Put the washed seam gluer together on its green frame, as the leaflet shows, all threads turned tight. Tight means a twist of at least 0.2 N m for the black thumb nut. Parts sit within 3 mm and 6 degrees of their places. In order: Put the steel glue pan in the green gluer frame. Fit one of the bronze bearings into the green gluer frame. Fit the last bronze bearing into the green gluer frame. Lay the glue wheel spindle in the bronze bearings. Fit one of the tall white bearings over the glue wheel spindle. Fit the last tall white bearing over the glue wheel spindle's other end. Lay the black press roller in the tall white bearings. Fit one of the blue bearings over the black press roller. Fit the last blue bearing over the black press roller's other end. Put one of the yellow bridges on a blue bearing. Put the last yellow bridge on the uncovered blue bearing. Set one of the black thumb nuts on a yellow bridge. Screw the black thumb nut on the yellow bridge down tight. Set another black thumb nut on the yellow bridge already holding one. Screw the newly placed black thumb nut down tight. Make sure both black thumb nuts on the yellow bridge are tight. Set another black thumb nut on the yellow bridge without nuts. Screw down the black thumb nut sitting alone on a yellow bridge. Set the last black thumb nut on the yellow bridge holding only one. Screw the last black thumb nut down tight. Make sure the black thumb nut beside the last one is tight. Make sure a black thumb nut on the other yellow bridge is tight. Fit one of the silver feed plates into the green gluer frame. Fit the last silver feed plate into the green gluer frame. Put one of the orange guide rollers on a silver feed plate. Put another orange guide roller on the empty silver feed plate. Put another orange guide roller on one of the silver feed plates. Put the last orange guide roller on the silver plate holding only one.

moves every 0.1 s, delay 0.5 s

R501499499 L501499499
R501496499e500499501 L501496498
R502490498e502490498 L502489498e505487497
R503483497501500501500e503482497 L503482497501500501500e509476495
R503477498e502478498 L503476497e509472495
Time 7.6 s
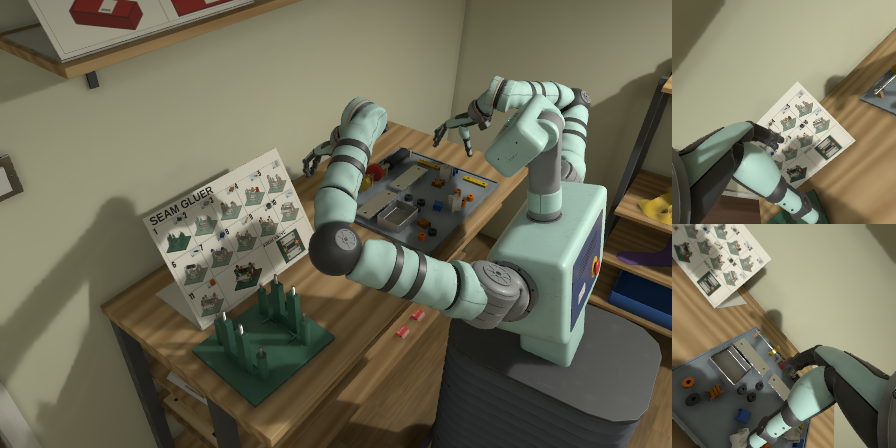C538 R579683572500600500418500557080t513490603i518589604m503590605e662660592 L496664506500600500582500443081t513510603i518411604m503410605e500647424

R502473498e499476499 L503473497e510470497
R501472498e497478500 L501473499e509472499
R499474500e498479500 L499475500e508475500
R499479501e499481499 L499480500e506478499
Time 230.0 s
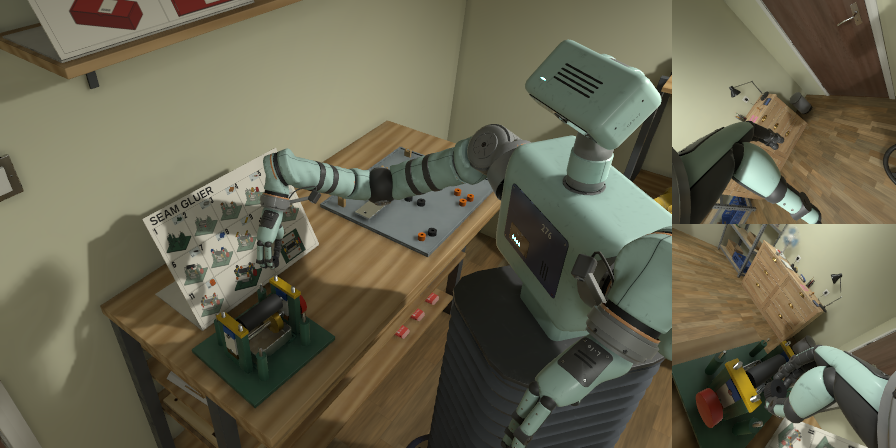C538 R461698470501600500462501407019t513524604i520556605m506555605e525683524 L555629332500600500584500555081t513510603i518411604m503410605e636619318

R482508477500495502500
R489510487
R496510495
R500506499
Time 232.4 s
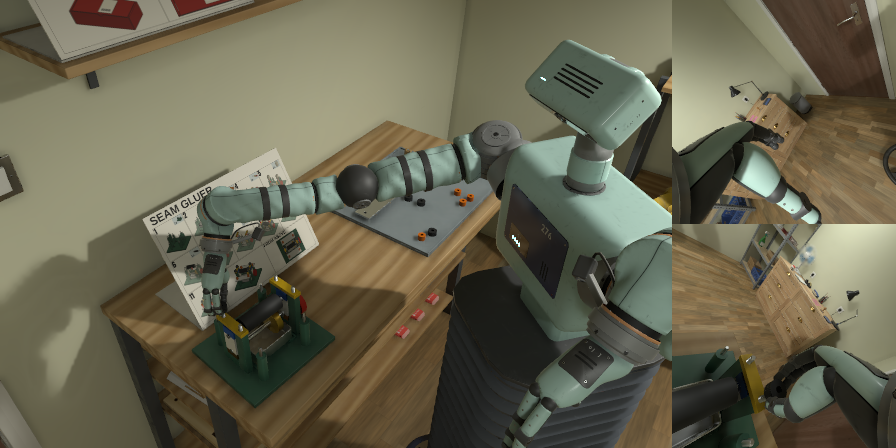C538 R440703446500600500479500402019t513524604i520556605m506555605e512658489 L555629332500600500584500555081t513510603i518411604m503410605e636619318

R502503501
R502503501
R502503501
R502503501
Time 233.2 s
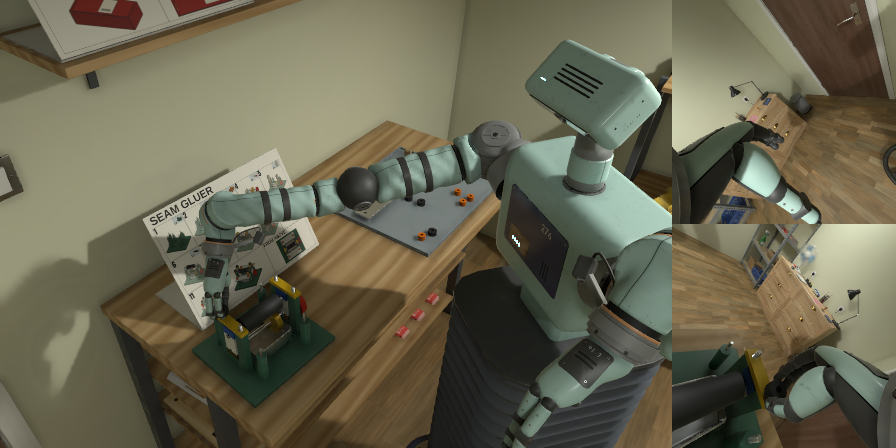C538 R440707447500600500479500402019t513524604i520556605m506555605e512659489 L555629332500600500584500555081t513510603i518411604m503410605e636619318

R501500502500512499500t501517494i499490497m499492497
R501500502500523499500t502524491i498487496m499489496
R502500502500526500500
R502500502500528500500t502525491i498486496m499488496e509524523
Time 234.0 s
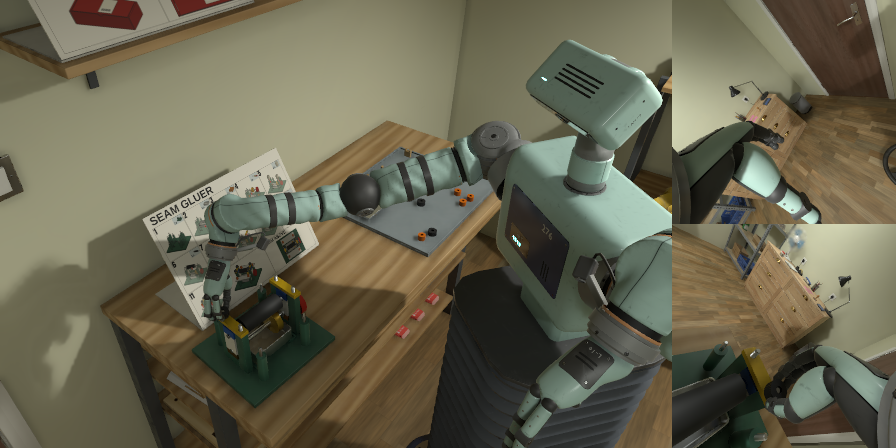C538 R440708447501600500463501407018t513524604i520555605m505554604e514668494 L555629332500600500584500555081t513510603i518411604m503410605e636619318

R502501501500552500500
R502501501500552500500
R502501500501551500500
R502501500501546500500t504518494i497490497m499491496
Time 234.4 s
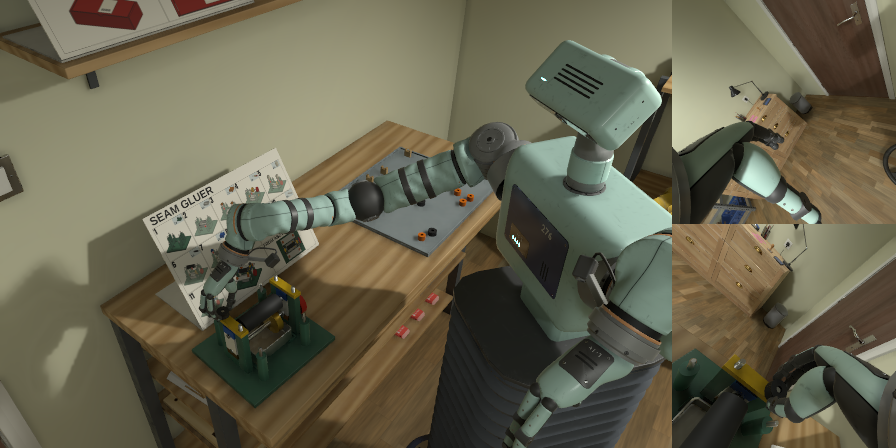C538 R440708447501600500419501441017t511525604i521555605m504554605e517677502 L555629332500600500584500555081t513510603i518411604m503410605e636619318

R501500500501527500500t501505499i499497499m500497499
R501500501501503500500t500499500i500501500m500501500
R501500502500478500500t500499500i501501500
R501499502500458500500t501499500i500502500m500501500e499514540
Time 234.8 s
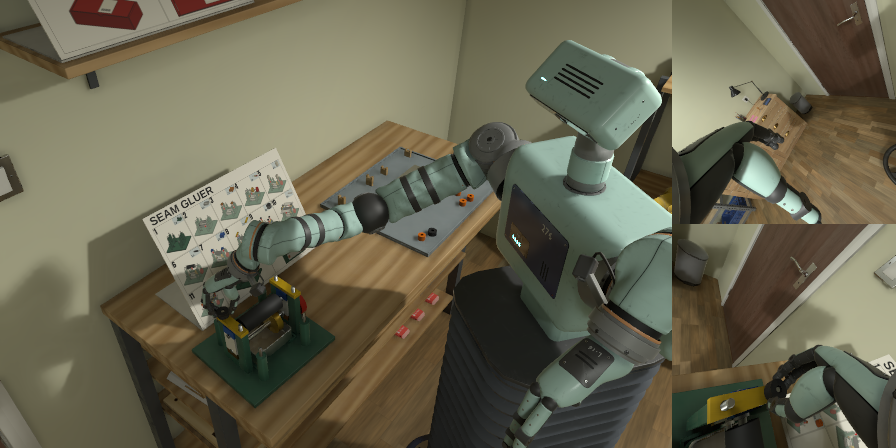C538 R441708447500600499403501525017t511525604i521555605m506554605e519678487 L556629332500600500584500555081t513510603i518411604m503410605e636619318

R501499502500450500500t500498500i500502500m500502500
R501499502499449500500t500495500i500504500m500505500
R501498501499449500500t501495500i499503500m500505500
R501497501499449500500t501497500m500502500
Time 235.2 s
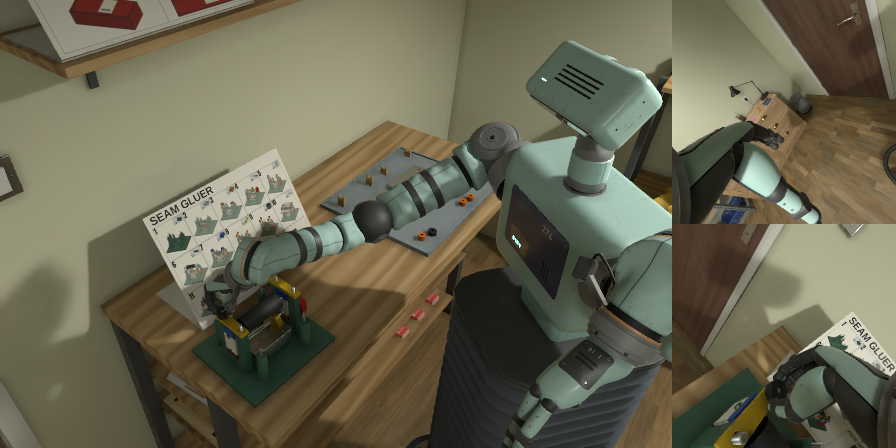C538 R440708447500600500415500552020t510523604i521556605m505556605e519675481 L555629332500600500584500555081t513510603i518411604m503410605e636619318

R501498501499449500500
R500498501499451501500t501504500i499497500m500497500
R500498501499458500500t501505500i499495500m500495500
R500497501499464500500t501505500m500495500
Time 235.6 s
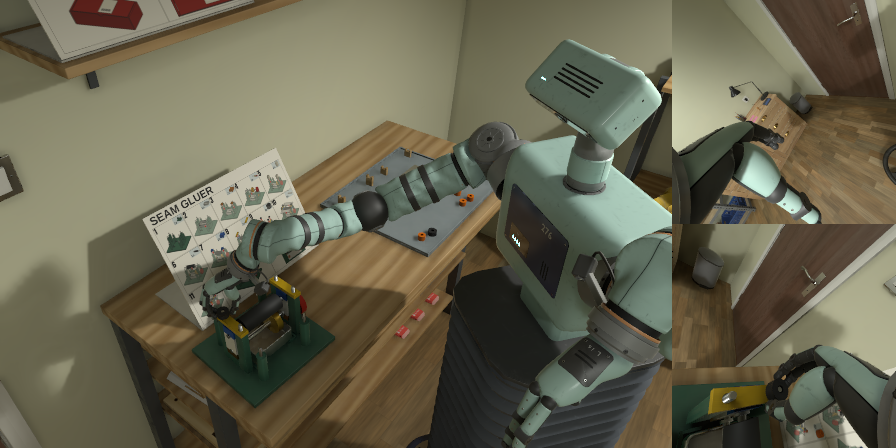C538 R441709447501600501403501476027t511519604i522559605m505560605e518679500 L555629332500600500584500555081t513510603i518411604m503410605e636619318

R501497501499469500500t500504500i500496500m500496500
R503498500499482500500t500504499i500498499m500498499
R503498501500497500500t501514496i499493498m500495497
R501498503501515500500t503524491i498490496m500491495
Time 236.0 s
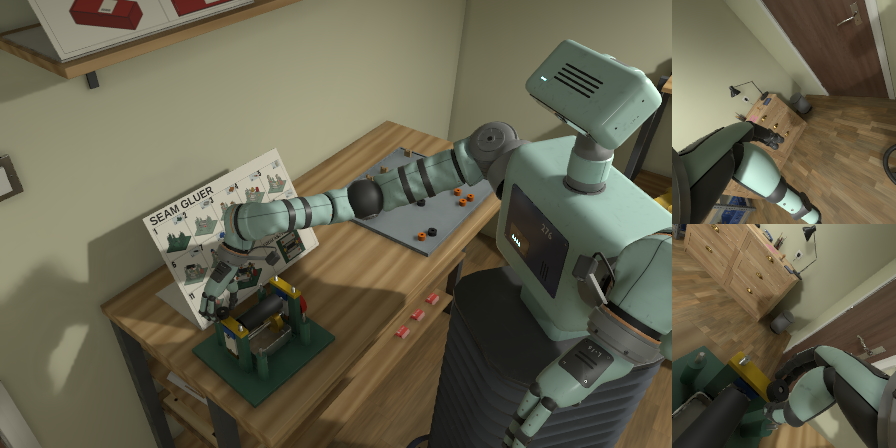C538 R440709447500600501445501416027t512519604i520559605m505559605e515671499 L555629332500600500584500555081t513510603i518411604m503410605e636619318

R501498502501529500500t503525491i499490497m500490496
R502498502500536501500t503525490i498488496m499490496
R502499501500542500500t503524491m499489496
R502499501500547500500
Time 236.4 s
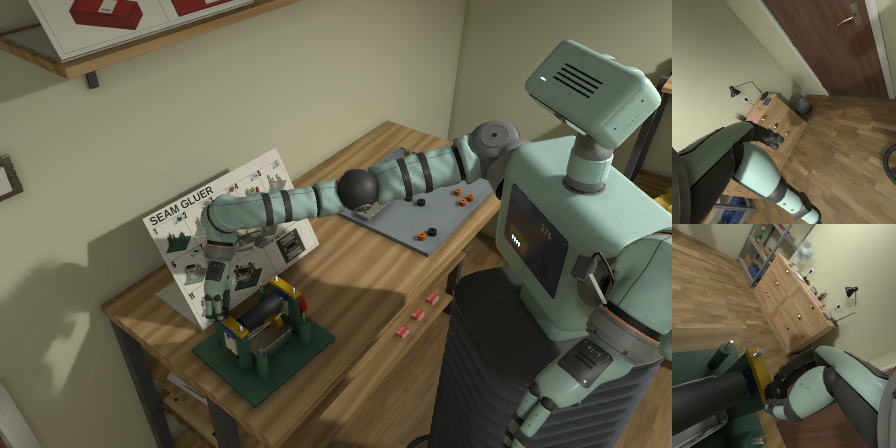C538 R440709446501600499478499403021t512522604i520555605m505555605e512662491 L555629332500600500584500555081t513510603i518411604m503410605e636619318

R501498501499549500500t502522492m500490496
R501499501499549500500t502520493i499489497m500490497
R501499501500549500500t502519493m500491497
R501499501500549500500t502517494i499490497m500492497
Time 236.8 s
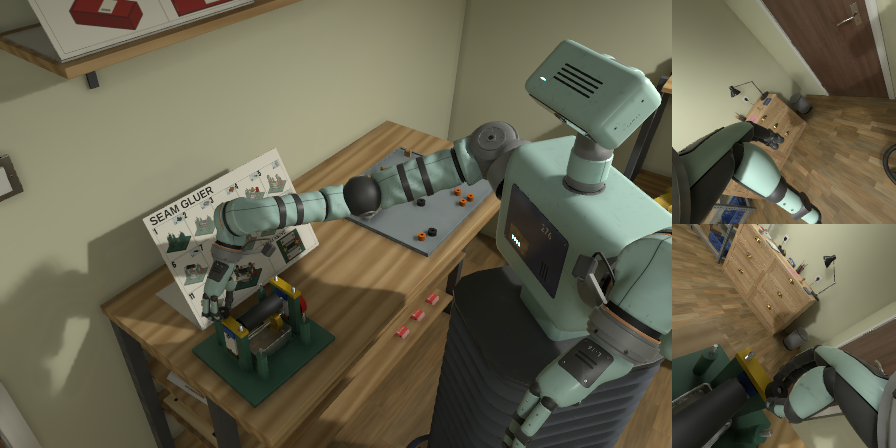C538 R440709447500600501444501417018t513524604i520555605m505555604e515673501 L555629332500600500584500555081t513510603i518411604m503410605e636619318

R501499501500549499500t502516495i498491497m500493497
R501498501501543499500t501511497i499495498m500495498
R502499501501524500500t500503500i500499500m500499500
R502499502501500500500t501500500i500501500m500501500
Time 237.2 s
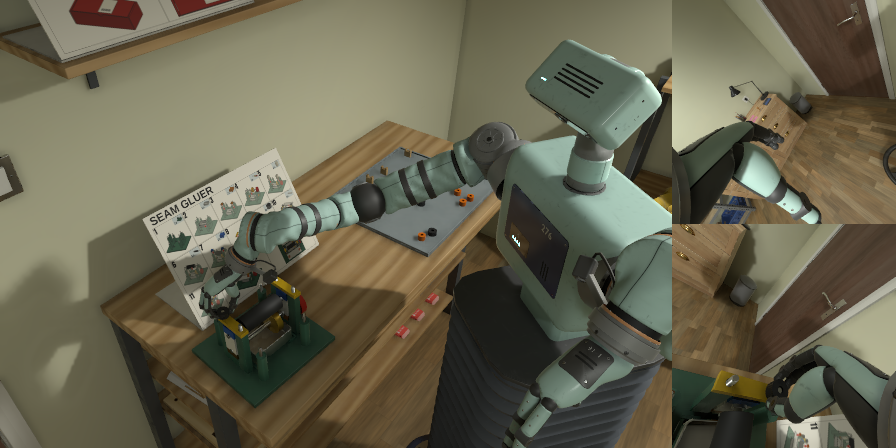C538 R440709447500600500401500485018t512524604i520555605m504555605e518678498 L555629332500600500584500555081t513510603i518411604m503410605e636619318

R502498502500475499500t501499500i500502500m500501500
R502499502500458499500t501499499i500502500m500502500
R501499502500452500500t500498499i500502500m500503500
R501499501499451500500t500497500i500503500m500504500
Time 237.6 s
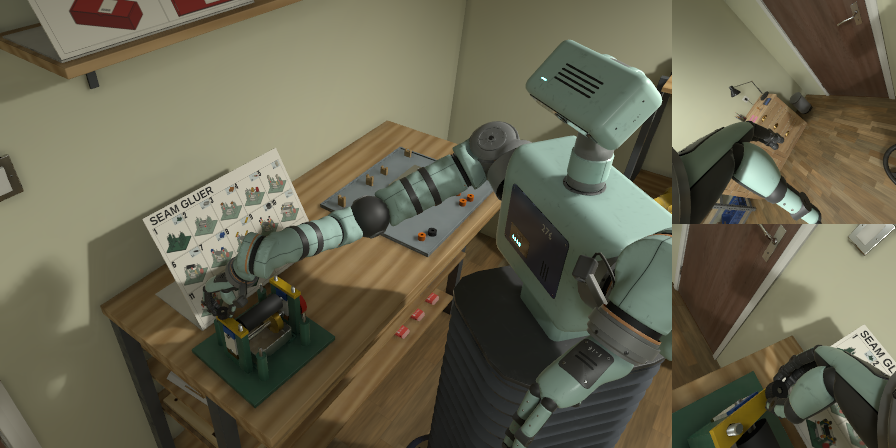C538 R440709446500600500413500549019t512523604i520554605m504555605e518675483 L555629332500600500584500555081t513510603i518411604m503410605e636618318

R501499501499451500500i500503500m500502500
R501498501499450500500t500498500i500502500
R500498501499451499500t500499500m501501500
R500498502499453500500t500504500i500497500m501497500
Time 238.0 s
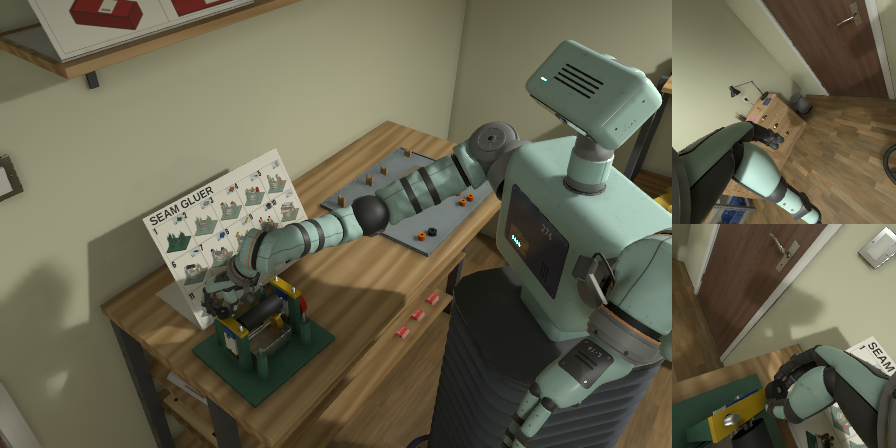C538 R441709447500600501400500508023t513522604i520558605m504557605e518679496 L555629332500600500584500555081t513510603i518411604m503410605e636618318

R500498502499459500500i500496500m501496500
R500498501499465500500i500496500m500496500
R501498500500471500500t500503500i500496500m500496500
R503498500500485501500t500505499i499498500m500498499
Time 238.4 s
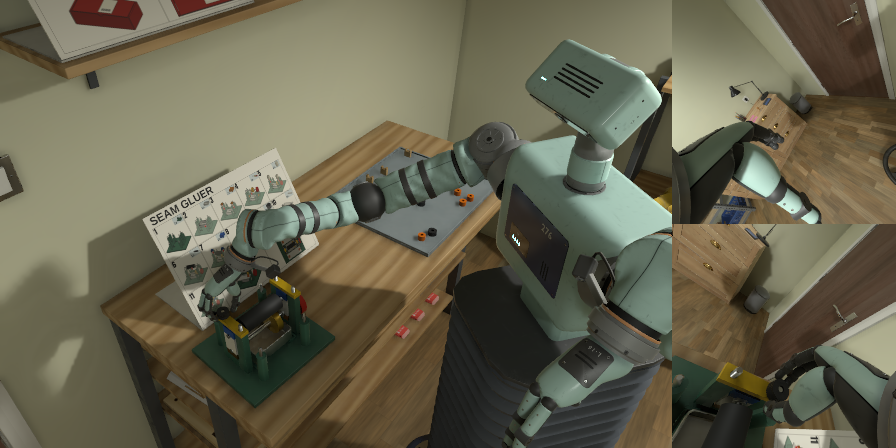C538 R441709447500600501422501438028t513519604i520560605m504560605e517675503 L555629332500600500584500555081t513510603i518411604m503410605e636619318

R503498501500501500500t501516495i499494498m500494497
R501498502501518500500t502523492i498492497m500492496
R502498502501530500500t503523491i499492497m499491496
R502498501500537500500t503523491i499491497
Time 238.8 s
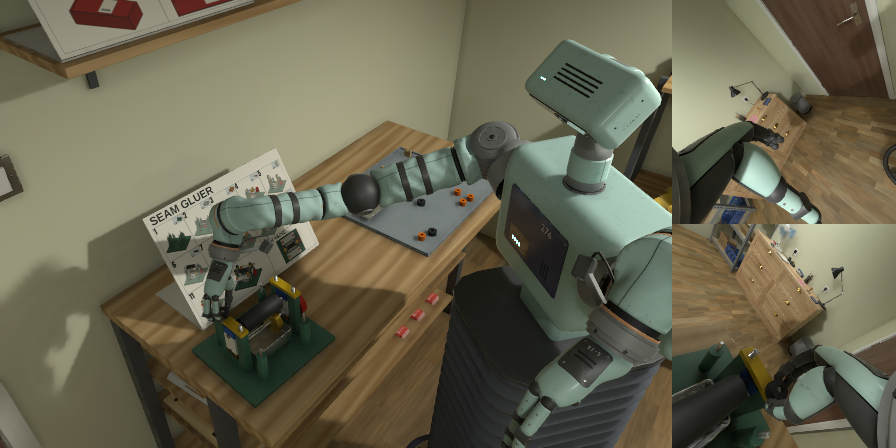C538 R440709447501600500470500405022t513522604i521557605m505556605e512662492 L555629332500600500584500555081t513510603i518411604m503410605e636619318

R502498501499543500500m499489496
R502498500499548500500i498490497
R501498500500549500500
R501498500500549500500
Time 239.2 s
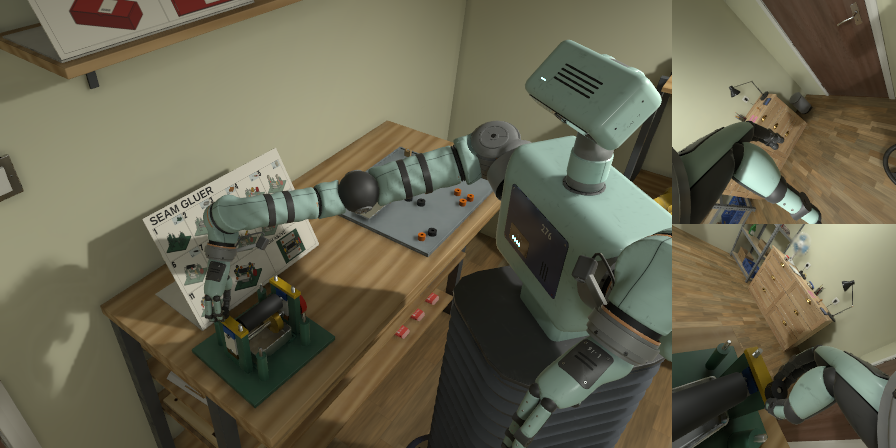C538 R440709447500600501460501408018t512524604i520555605m506555604e514670499 L555629332500600500584500555081t513510603i518411604m503410605e636619318

R501498500500549500500
R500498501500549500500
R500498501500550500500t503521492i498490497m501491496
R501498501501540500500
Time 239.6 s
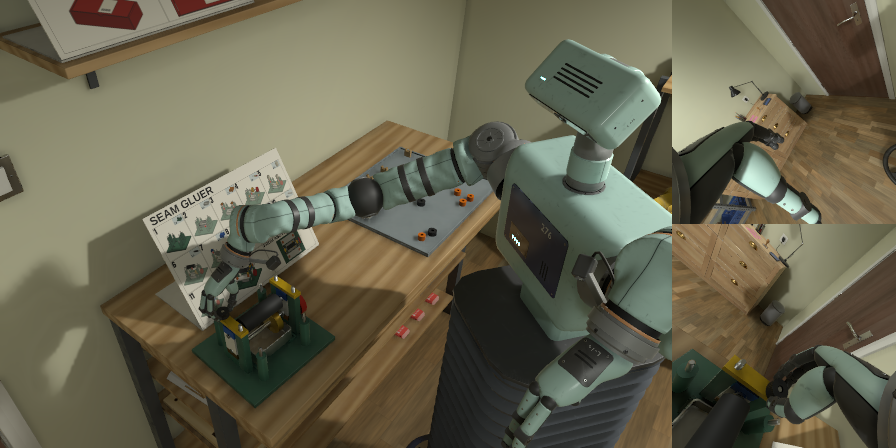C538 R441709447501600500412501453018t512525603i520555605m504555604e517677503 L555629332500600500584500555081t513510603i518411604m503410605e636619318

R502498501501520500500t503521493i499492498m501492497
hold
Rt504519493
R501498502500500499500t504518494
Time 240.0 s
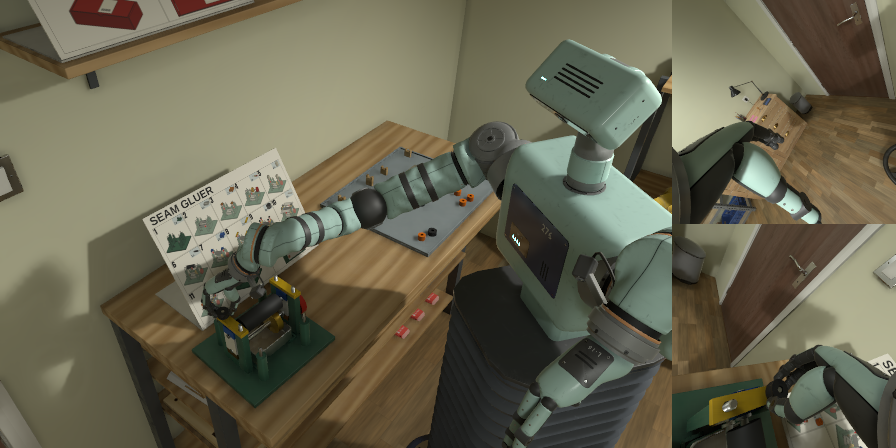C538 R440709447500600499401500516018t512524604i520555604m504554604e518677494 L555629332500600500584500555081t513510603i518411604m503410605e636619318

Rt503517494i498493498m499492497
hold
Rt502509498i499496499m500496499
R501498502500499500500t500501500i500499500m501500500
